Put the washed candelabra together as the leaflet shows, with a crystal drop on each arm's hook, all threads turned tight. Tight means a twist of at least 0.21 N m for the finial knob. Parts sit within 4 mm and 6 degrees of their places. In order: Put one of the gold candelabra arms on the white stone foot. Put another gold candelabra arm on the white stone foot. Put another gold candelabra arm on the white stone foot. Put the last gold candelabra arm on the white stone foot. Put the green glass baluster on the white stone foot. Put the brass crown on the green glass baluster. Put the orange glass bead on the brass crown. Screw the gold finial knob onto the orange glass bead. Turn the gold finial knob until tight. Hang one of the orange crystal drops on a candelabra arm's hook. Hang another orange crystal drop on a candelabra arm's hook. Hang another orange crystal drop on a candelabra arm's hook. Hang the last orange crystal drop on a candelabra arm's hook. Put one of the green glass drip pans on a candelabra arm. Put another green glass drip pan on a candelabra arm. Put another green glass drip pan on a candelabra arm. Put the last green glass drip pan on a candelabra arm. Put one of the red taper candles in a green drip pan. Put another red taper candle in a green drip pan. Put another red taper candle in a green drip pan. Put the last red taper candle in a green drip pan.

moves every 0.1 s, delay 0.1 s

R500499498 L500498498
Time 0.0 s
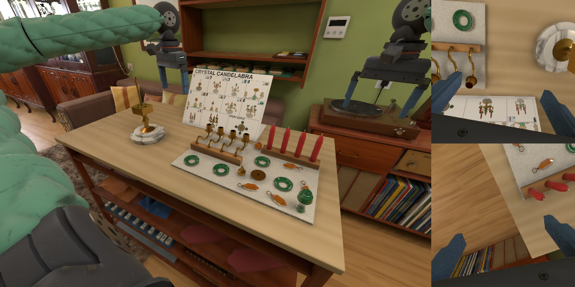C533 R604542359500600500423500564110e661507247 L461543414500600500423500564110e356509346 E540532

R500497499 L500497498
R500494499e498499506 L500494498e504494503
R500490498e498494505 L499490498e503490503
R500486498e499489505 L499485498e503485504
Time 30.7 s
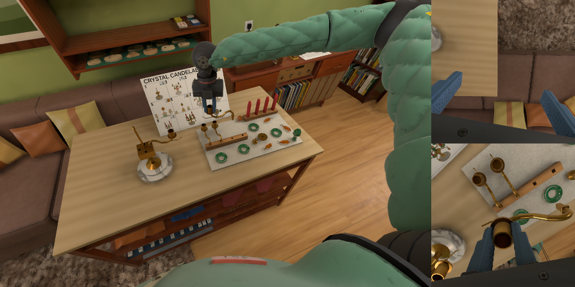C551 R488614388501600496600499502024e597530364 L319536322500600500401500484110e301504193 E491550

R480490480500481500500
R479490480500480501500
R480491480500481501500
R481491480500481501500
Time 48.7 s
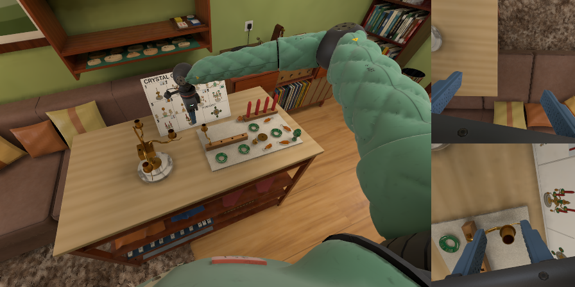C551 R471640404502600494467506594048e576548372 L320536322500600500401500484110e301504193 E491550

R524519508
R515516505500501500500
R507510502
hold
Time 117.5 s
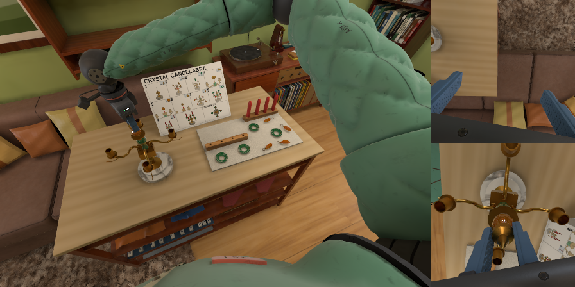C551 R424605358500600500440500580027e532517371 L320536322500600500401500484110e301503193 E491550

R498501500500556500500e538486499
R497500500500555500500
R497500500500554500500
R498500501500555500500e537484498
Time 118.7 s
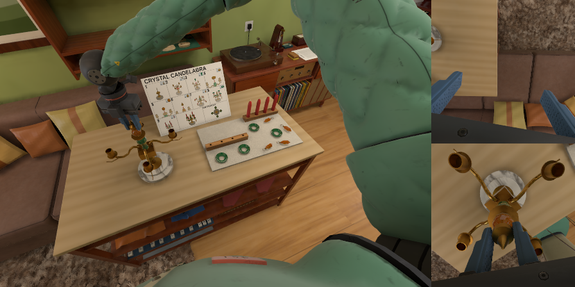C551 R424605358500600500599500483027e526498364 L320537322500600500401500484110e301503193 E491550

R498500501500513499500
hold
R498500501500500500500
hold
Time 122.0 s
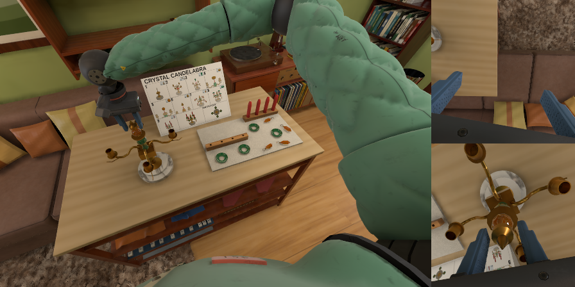C551 R424605358500600500405500470040e534524373 L320537322500600500401500484110e302503193 E491550

R499502500500468500500
R499501501500488500500
hold
R498501500500500500460
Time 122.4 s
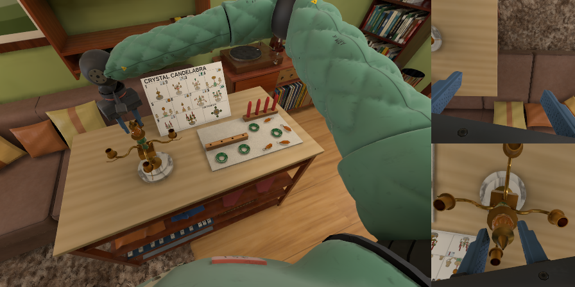C551 R424605358500600500430500429040e534526373 L320536322500600500401500484110e302503193 E491550

hold
hold
hold
hold
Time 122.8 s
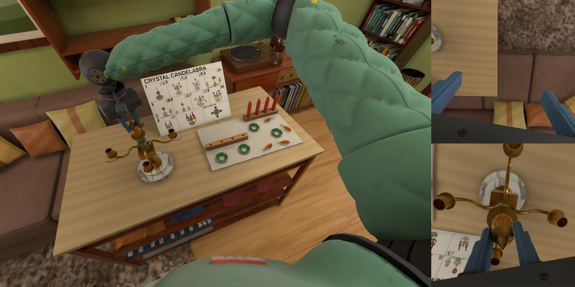C551 R423605358500600500430500429026e534526373 L320536322500600500401500484110e302503193 E491550

hold
R499501500500504499500
R499501500500522499500
R499501500500542500500e542493501
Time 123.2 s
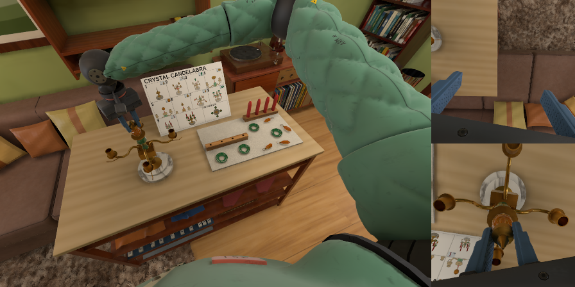C551 R424605358500600499421500439026e534526373 L320536322500600500401500484110e302503193 E491550

R499501500501553500500
R499501500501554499500
R498501500500555499500e539488500
R498501500500556500500
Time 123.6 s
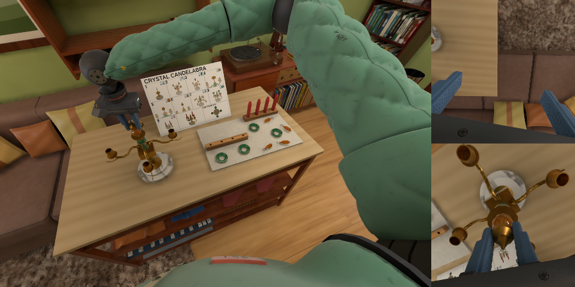C551 R424605358500600500400500501026e534523373 L320536322500600500401500484110e301503193 E491550

R498501500500556500500
R498500500500555499500
R498500500500554500500e540488500
R498500500500555500500
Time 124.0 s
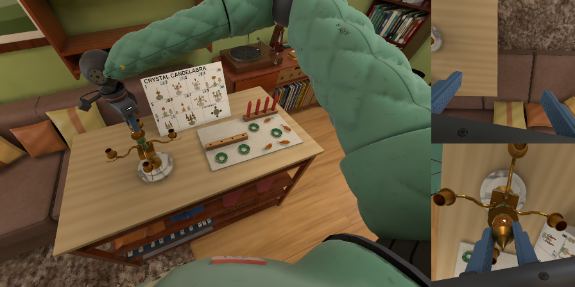C551 R424605358500600500439500579026e532518371 L320536322500600500401500484110e301503193 E491550

R498500500500555500500
R497500500500555500500e538486499
R497500500500554500500
R497500500500555500500
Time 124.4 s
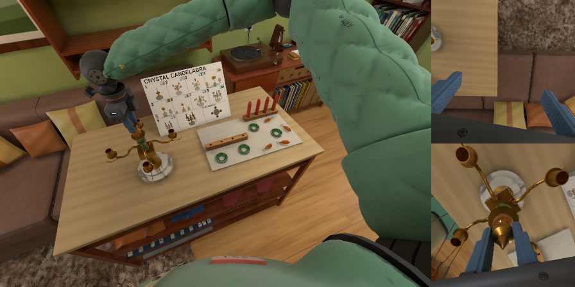C551 R423605358500600500503500600026e531514370 L320537322500600500401500484110e301503193 E491550

R498500501500556500500e538483498
R497500501500556500500
R497500501500555500500
R498500501500555500500
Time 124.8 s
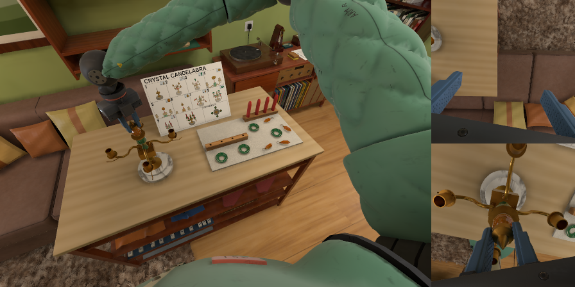C551 R424605358500600500581500559026e529506368 L320536322500600500401500484110e301503193 E491550

R498500501500555500500e535479496
R498500501500555499500
R498500501501555499500
R498500501501551499500
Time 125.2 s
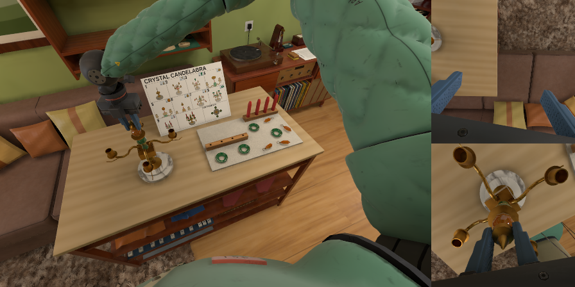C551 R423605357500600500599500483026e526498365 L320536322500600500401500484110e301503193 E491550

R498500501500532500500
R498500501500513500500
hold
hold
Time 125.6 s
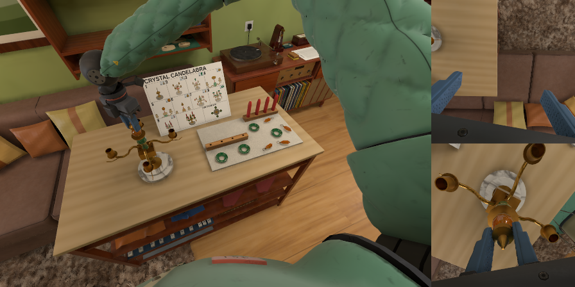C551 R424605357500600500590500456026e525495363 L320536322500600500401500484110e302503193 E491550

R498500501500500500514
hold
hold
hold
R500500501500499500500
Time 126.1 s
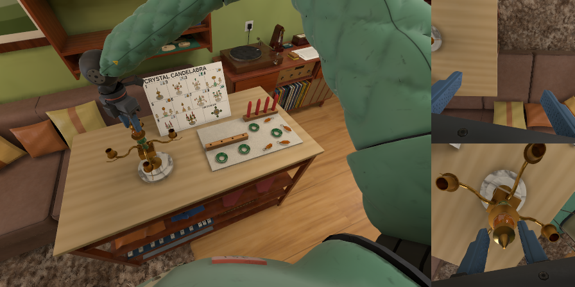C551 R423605358500600500590500455040e525495363 L320536322500600500401500484110e302503193 E491550

R500501501500493500500
R499502501500484500500
R499502500500469500500
R499501500500455499500e545511510
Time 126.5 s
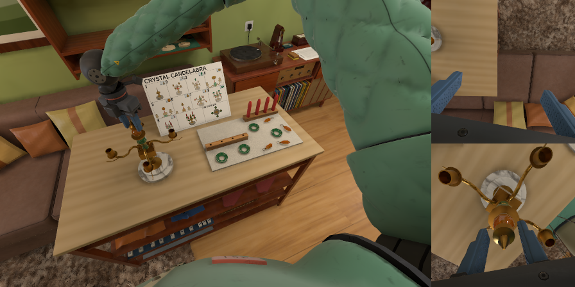C551 R424605358500600499598500478040e526498365 L320536322500600500401500484110e302503193 E491550

R499502500501448500500
R498501500501448500500
R499502500500447500500
R499500501500447500500
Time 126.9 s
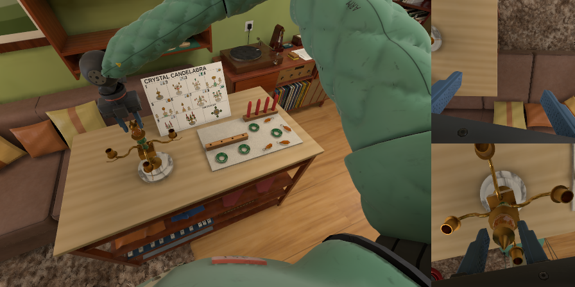C551 R423605357500600500586500552040e529505367 L320537322500600500401500484110e302503193 E491550

R499501501500447500500e548514509
R499501500500447500500
R499502500500447500500
R499502500500446500500e546513507
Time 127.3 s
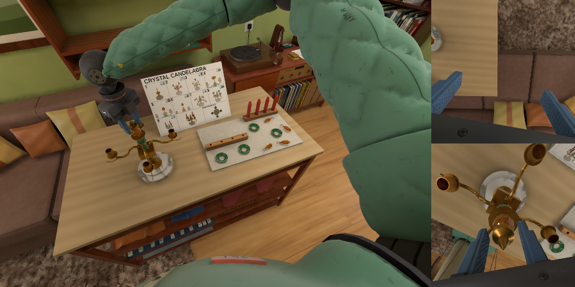C551 R424605358500600500534500594040e530510369 L320537322500600500401500484110e302503193 E491550

R499501501500447499500
R498501500500447499500
R498501500500447500500
R499501501500447500500e546511506
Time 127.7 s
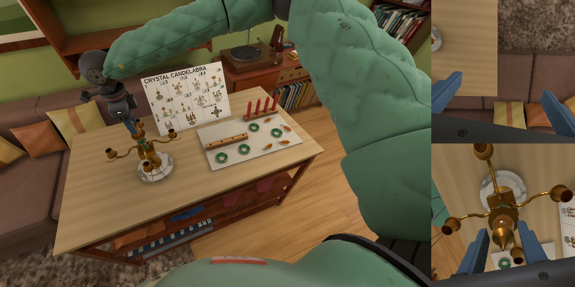C551 R423605358500600500449500586040e532517371 L320536322500600500401500484110e302503193 E491550

R500501501500448500500
R499500500500447500500
R498501500499447500500e545511505
R498502500499447499500
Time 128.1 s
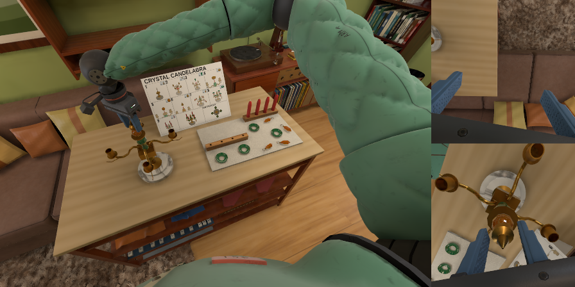C551 R424605358500600500407500536040e533521372 L320537322500600500401500484110e302503193 E491550

R498501500500446500500
R499501500500447500500e544508504
R499501500500446500500
R499501500500451500500
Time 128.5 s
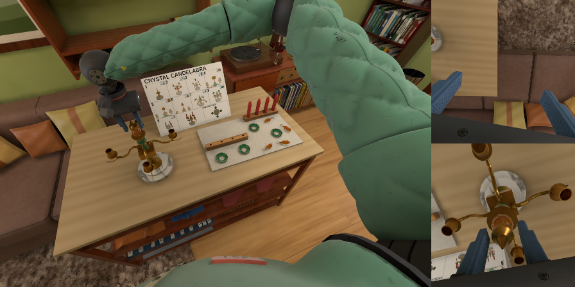C551 R423605358500600500413500451040e534525373 L320537322500600500401500484110e302503193 E491550

R499502500500469500500
R499501501500489500500
hold
R498501500500500500460
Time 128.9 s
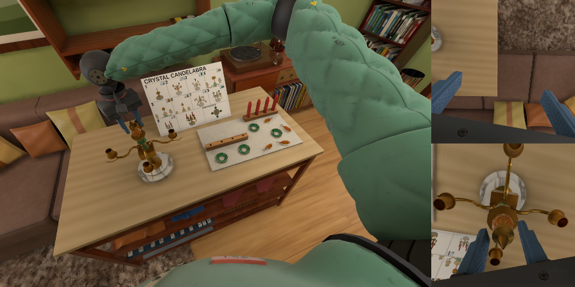C551 R424605358500600500430500429040e534527373 L320537322500600500401500484110e301503193 E491550

hold
hold
hold
R499501500500504499500
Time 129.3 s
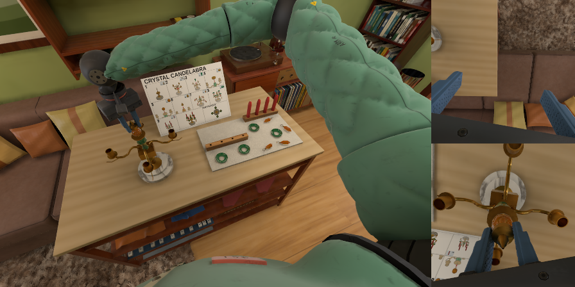C551 R423605358500600500430500429027e534527373 L320537322500600500401500484110e301503193 E491550

R499501500500522499500e541494501
R499501500500542500500
R499501500500552500500
R499501500500556500500e540489500
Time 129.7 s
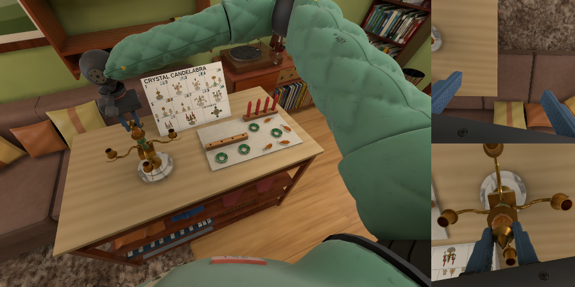C551 R424605358500600500404500472027e534524373 L320536322500600500401500484110e302503193 E491550

R498501500500555500500
R498501500500554499500
R498501500500554499500
R498501500500555499500
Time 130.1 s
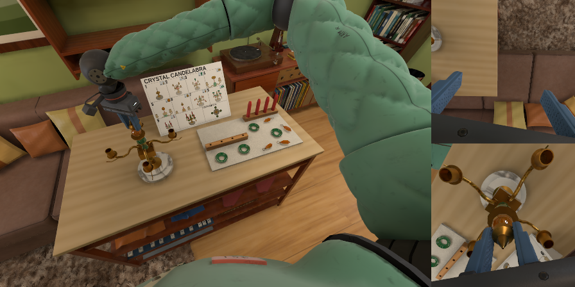C551 R423605358500600500413500550027e533520372 L320536322500600500401500484110e301503193 E491550

R498501500500554500500e540488500
R498501500500555500500
R498501500500555499500
R498501500500556499500e538486499
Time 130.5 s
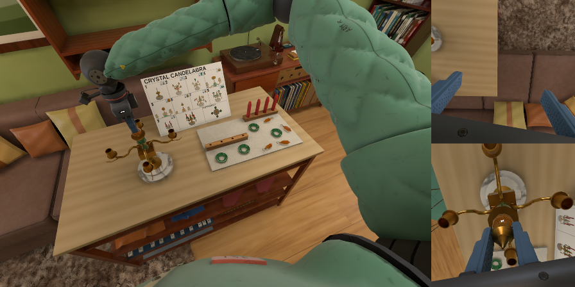C551 R424605358500600500475500597027e532516371 L320537322500600500401500484110e301504193 E491550

R497501500500555500500
R497501500501555500500
R497501501501554500500e538485499
R497501501501555500500
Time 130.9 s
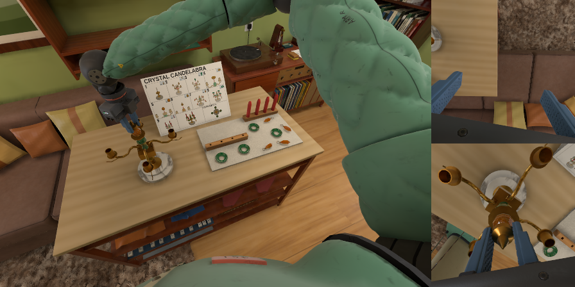C551 R423605358500600500543500590027e530511370 L320536322500600500401500484110e301503193 E491550

R497501501500555500500e536481497
R498501501500555500500
R498501501501554499500
R498501501501554499500
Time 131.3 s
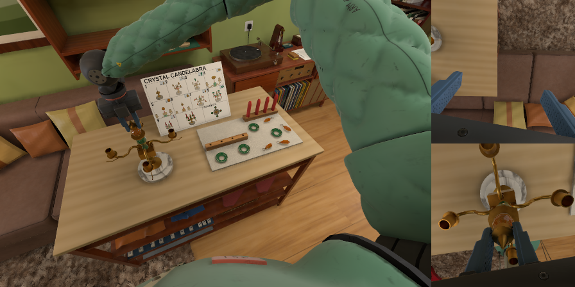C551 R423605358500600499594500533027e528504367 L320536322500600500401500484110e301503194 E491550

R498500501500556499500
R498500501500552500500e534478496
R498500501501532500500
R498500501501513499500
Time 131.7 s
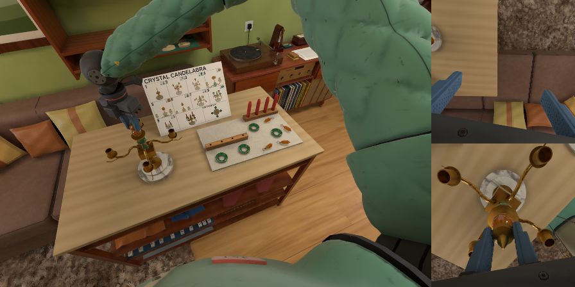C551 R423606357500600499592500460027e525498364 L320537322500600500401500484110e301504193 E491550

hold
R498500501500500500500
R498500501500499500513
hold
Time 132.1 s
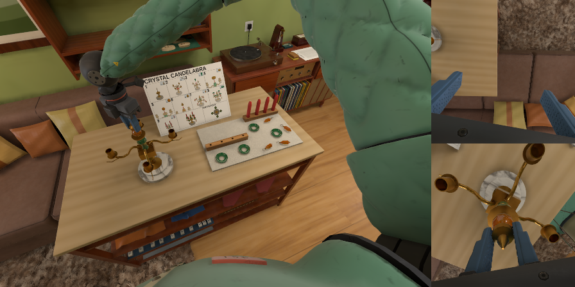C551 R424606357500600500589500455027e524496363 L320537322500600500401500484110e302503193 E491550

hold
hold
R499501501500499500500
R500501501500493500500
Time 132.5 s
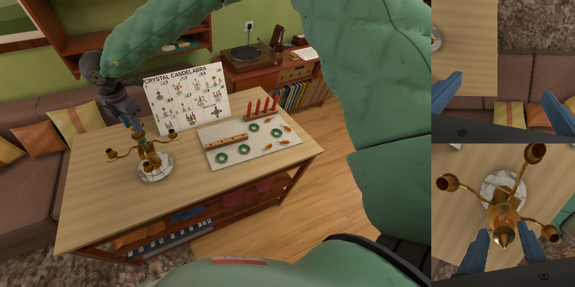C551 R423605358500600500590500456040e525496363 L320537322500600500401500484110e302503193 E491550

R500502500500484500500
R499502500500469500500
R499502500500455500500
R499501501500448500500
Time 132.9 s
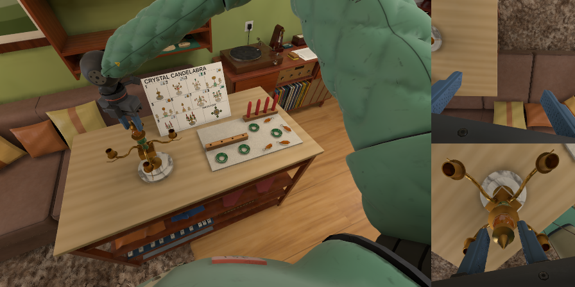C551 R424606358500600500599500487040e526499365 L320537322500600500401500484110e302503193 E491550

R498501501500447500500
R498501501500447500500e547514509
R499501500500446500500
R499501500500446500500
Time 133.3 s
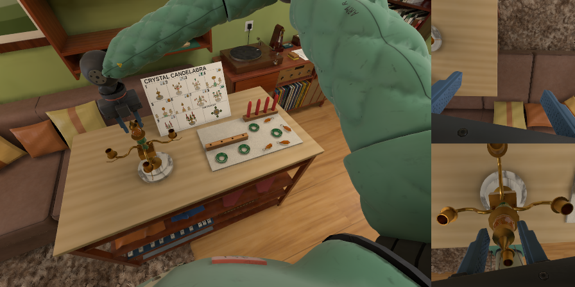C551 R423605358500600499573500568040e530507368 L320536322500600500401500484110e302503193 E491550

R499501500500447500500
R499502500500447500500e545512507
R499501501500447500500
R499501500500447500500
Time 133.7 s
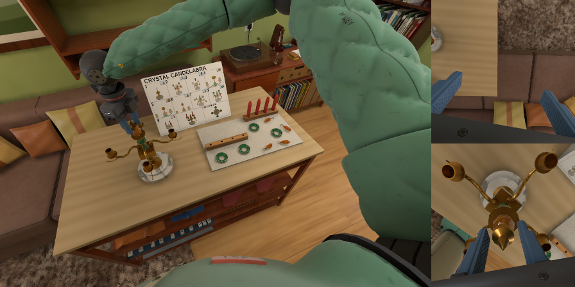C551 R424605358500600500505500600040e531513370 L320536322500600500401500484110e302503193 E491550

R499501500500447500500e547513507
R499501501500446500500
R498502500500446500500e543509505
R498502500500447500500
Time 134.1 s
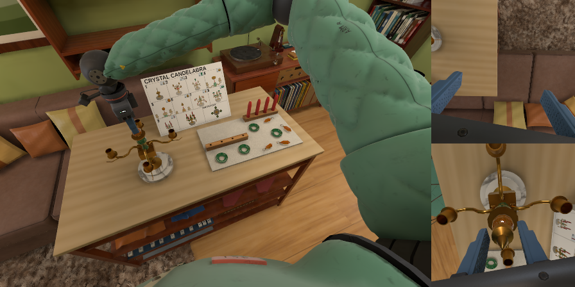C551 R424606358500600500433500574040e533519372 L320537322500600500401500484110e302503193 E491550

R498500500500448500500
R499501500500446500500
R499502500500447500500e544508504
R499501501500448500500
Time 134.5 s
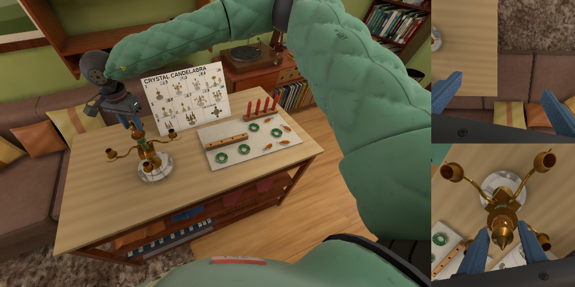C551 R424605358500600500401500516040e533522373 L320536322500600500401500484110e302503193 E491550

R499500500500446500500
R499501500500447500500
R499502500500450499500e543508504
R499501501500468499500
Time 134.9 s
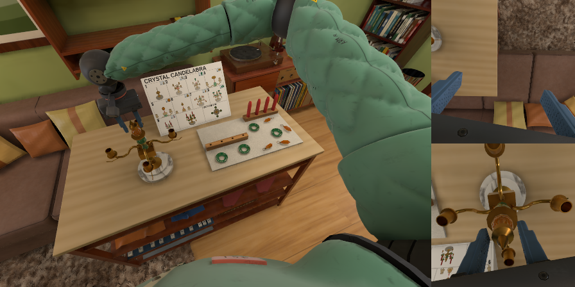C551 R424605358500600500418500443040e534526373 L320536322500600500401500484110e302503193 E491550

R498501500
hold
R498501500500500500460
hold
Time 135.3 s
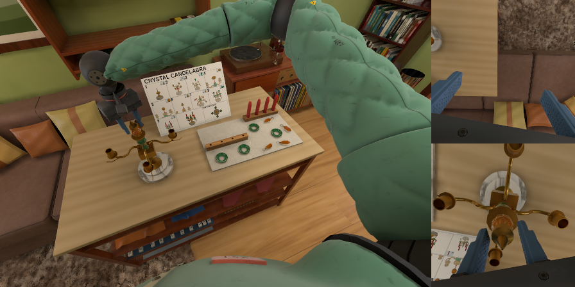C551 R424606358500600500430500428040e534527373 L320537322500600500401500484110e302503193 E491550

hold
R499501500
R499501500500504500500
R499501500500522500500
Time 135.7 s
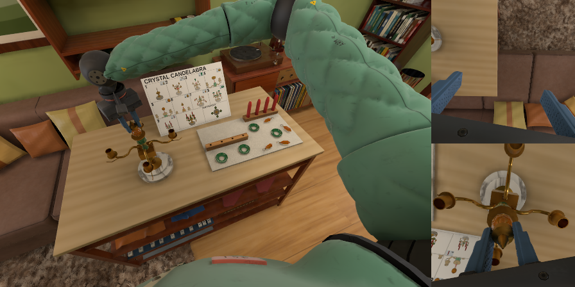C551 R423606358500600500430500429027e534527373 L320537322500600500401500484110e302503193 E491550

R499501500500542500500e542493501
R499501500500552500500
R499501500500555500500
R498501500500554500500e541492501
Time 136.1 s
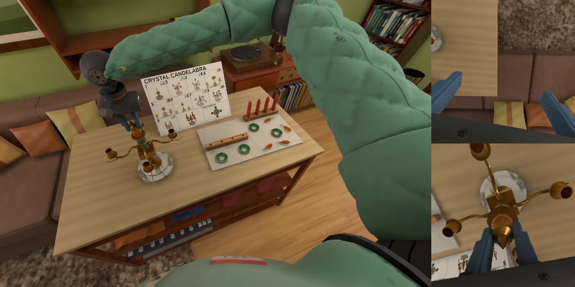C551 R424605358500600500402500481026e534524373 L320537322500600500401500484110e302503193 E491550

R498501500500554500500
R498501500500556500500
R498501500500555500500e540489500
R498501500500554500500
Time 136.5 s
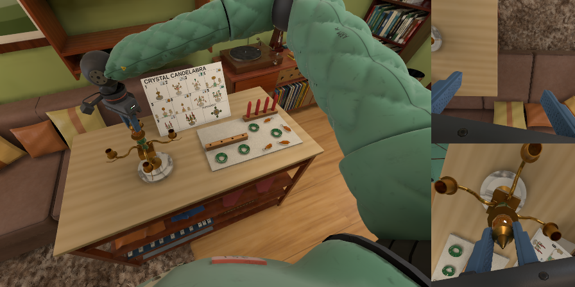C551 R424606358500600500424500565026e533520372 L320537322500600500401500484110e301504193 E491550

R498501500500554499500
R497501500500556499500e537486499
R497501500500554500500
R497501500500555500500
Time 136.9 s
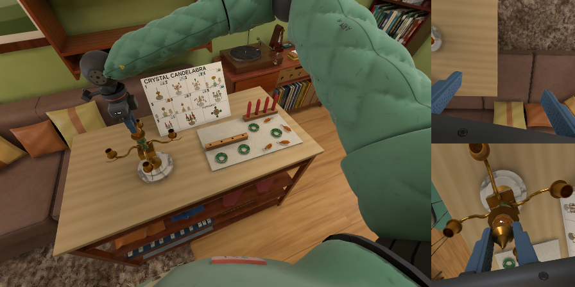C551 R423605358500600500483500599026e531516371 L320536322500600500401500484110e301503193 E491550

R497501501500555500500
R497501501500556500500e538485499
R497501501501555500500
R497501501501554499500
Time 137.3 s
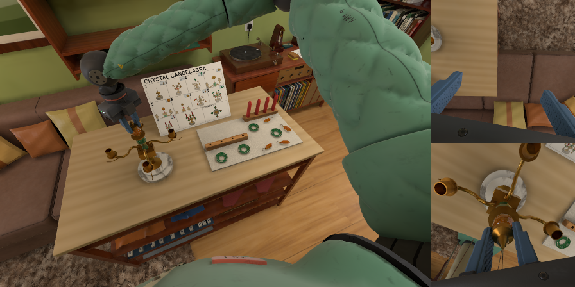C551 R423606358500600500567500574026e529509369 L320537322500600500401500484110e301504193 E491550

R498500501500554500500e536481497
R498500501500555500500
R498500501501555500500
R498500501501555500500
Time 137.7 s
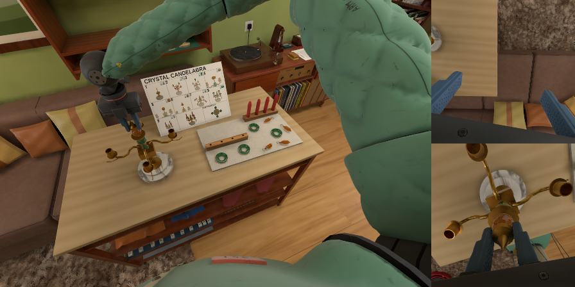C551 R424606357500600499600500504026e527502366 L320537322500600500401500484110e301503193 E491550

R498500501501550499500
R498500501500532499500
R498500501500512500500
hold
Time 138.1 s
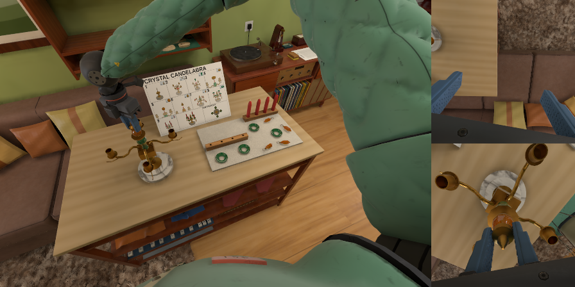C551 R424606358500600500590500457026e525498364 L320537322500600500401500484110e302503193 E491550

hold
R498500501500499500513
hold
hold
hold
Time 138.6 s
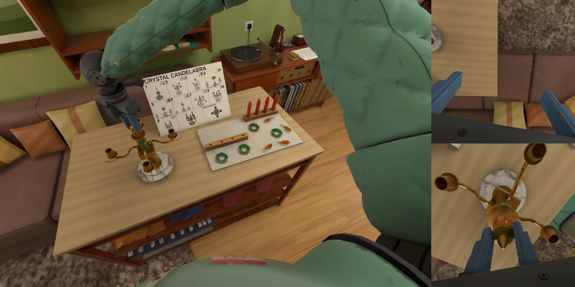C551 R423605358500600500590500457039e525498364 L320537322500600500401500484110e302503193 E491550

hold
R500502501500493500500
R500502501500484500500
R499502501500469500500e544507508
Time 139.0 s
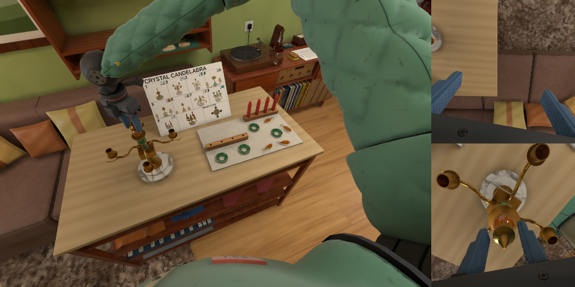C551 R424606358500600499594500467039e526499365 L320537322500600500401500484110e302503193 E491550

R498501500500455500500
R498500500500448500500
R499501500500446500500
R499501501501445500500
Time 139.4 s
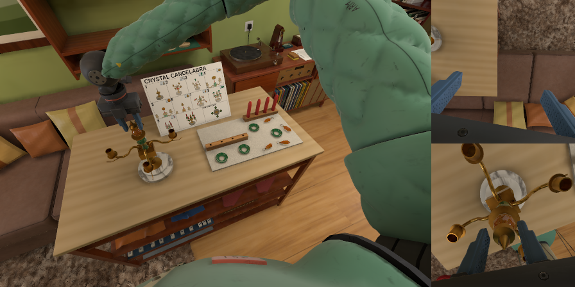C551 R423606358500600499596500527039e528503367 L320537322500600500401500484110e302503193 E491550

R500502500501446500500e547512508
R499501500500446500500
R499501500500446500500
R498501501500447500500
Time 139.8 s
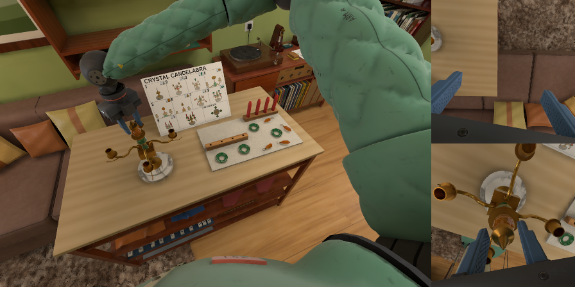C551 R424606358500600500548500587039e530510369 L320536322500600500401500484110e302503193 E491550

R499501501500447500500e545510506
R499502500500447500500
R499501500500446500500
R499501500500446499500
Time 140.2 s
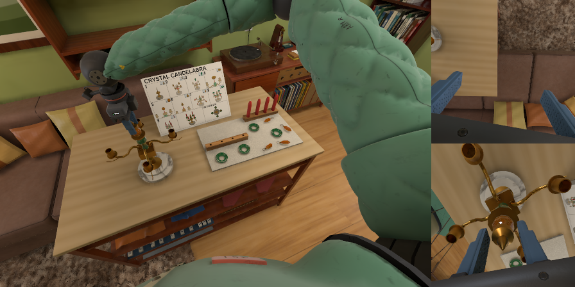C551 R424605358500600500464500593039e532517371 L320536322500600500401500484110e302503193 E491550

R499501500500445499500
R498501500500446500500e544510505
R498501500500447500500
R499501500500446500500
